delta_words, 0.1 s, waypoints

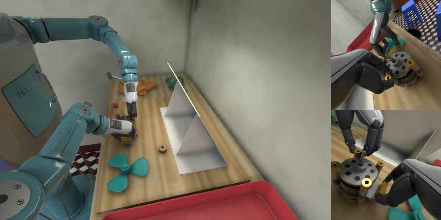R -158 473 455, -3 95 32, 98 -3 18, 18, tips 15 24 124, 15 69 126, 6 45 63. L -144 436 561, 1 100 0, -28 0 96, 8, tips 15 -35 124, 23 -57 125, 6 -57 125. Base. Camera 547, 0 60 80, 100 -1 0

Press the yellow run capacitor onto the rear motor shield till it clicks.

R right 2 down 1 away 1 tipnear 2 ccw 1 tipleft 3 close 16t501517496i501484496m500500501 L down 1 tipaway 0 close 8t499474489i497514494m500512494 B500500500
